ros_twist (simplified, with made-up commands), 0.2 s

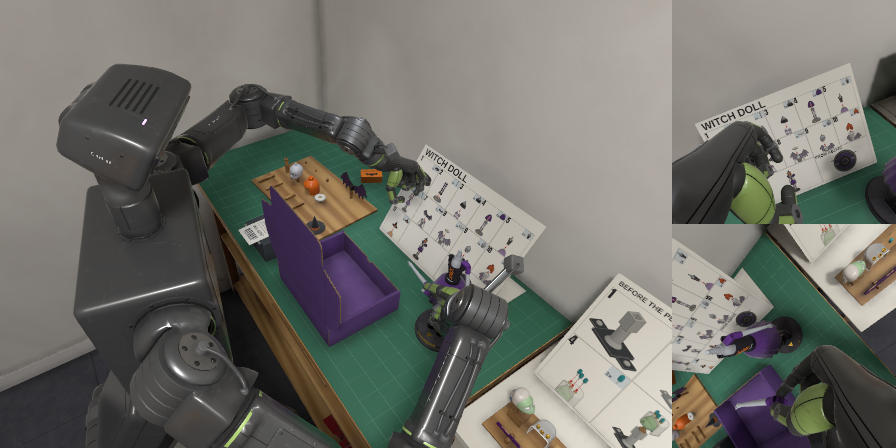R 494 -103 279, -15 92 -36, 48 -25 -84, 0, tips 15 37 124, 16 58 126, 7 45 63, -10 42 56, -22 42 51. L 577 163 281, 11 -32 -94, -97 -25 -3, 17, tips 17 -24 106, 17 -70 108, 7 -44 74, -10 -40 66, -22 -39 59. Base. Camera 142 -552 954, 24 70 -68, 94 -33 -1

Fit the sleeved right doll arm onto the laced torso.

right_twist: {linear: {x: 0.037, y: 0.037, z: 0.022}, angular: {x: -0.38, y: -0.38, z: 0.44}}
right_gripper: {position: 0.000}
right_thumb: {thumb_x: 0.000, thumb_y: 0.000, thumb_z: 0.000}
right_index: {index_x: 0.000, index_y: 0.000, index_z: 0.000}
right_middle: {middle_x: 0.000, middle_y: 0.000, middle_z: 0.000}
right_ring: {ring_x: 0.000, ring_y: 0.000, ring_z: 0.000}
right_little: {little_x: 0.000, little_y: 0.000, little_z: 0.000}
left_twist: {linear: {x: 0.080, y: 0.225, z: -0.023}, angular: {x: -0.32, y: -0.06, z: 0.61}}
left_gripper: {position: 0.018}
left_thumb: {thumb_x: 0.000, thumb_y: 0.000, thumb_z: 0.000}
left_index: {index_x: 0.000, index_y: 0.000, index_z: 0.000}
left_middle: {middle_x: 0.000, middle_y: 0.000, middle_z: 0.000}
left_ring: {ring_x: 0.000, ring_y: 0.000, ring_z: 0.000}
left_little: {little_x: 0.000, little_y: 0.000, little_z: 0.000}
cmd_vel: {linear: {x: 0.000, y: 0.000}, angular: {z: 0.00}}
